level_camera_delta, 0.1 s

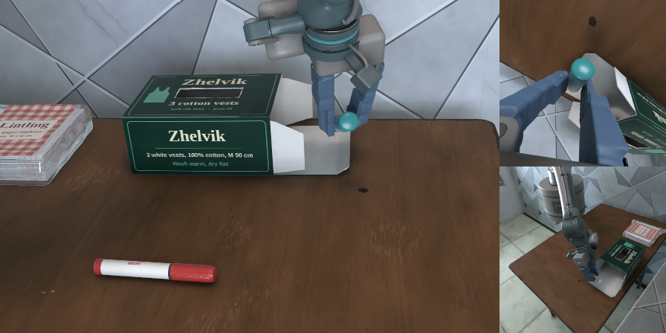R 81 376 787, 3 93 36, -98 9 -16, 24. Camera 443, -4 48 87, 100 8 0

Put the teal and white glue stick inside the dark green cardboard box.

R496501515514513510486
